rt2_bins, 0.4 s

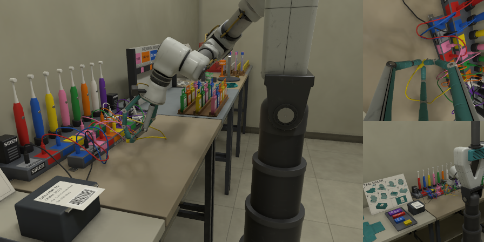R 438 -103 68, 47 4 -88, 55 -79 26, 9, tips 0 -12 199, 7 3 198, -11 6 199. Base. Camera 45 644 391, 28 -91 -31, -96 -29 -1

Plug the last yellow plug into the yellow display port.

0 179 119 124 137 97 107 255 128 128 128 128 128 128 128 128 128 128 128 128
